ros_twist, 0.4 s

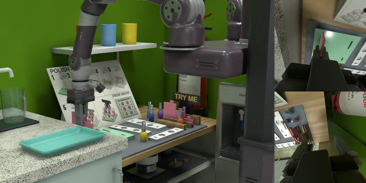R 417 -391 221, 0 0 -100, 0 -100 0, 94. L 481 222 95, 0 0 -100, 3 -100 0, 10. Base. Camera -646 1193 493, 65 -74 -19, -75 -66 0

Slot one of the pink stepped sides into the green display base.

right_twist: {linear: {x: 0.000, y: 0.000, z: 0.000}, angular: {x: 0.00, y: 0.00, z: 0.00}}
right_gripper: {position: 0.094}
left_twist: {linear: {x: -0.001, y: -0.001, z: -0.009}, angular: {x: 0.00, y: 0.00, z: 0.00}}
left_gripper: {position: 0.000}
cmd_vel: {linear: {x: 0.000, y: 0.000}, angular: {z: 0.000}}
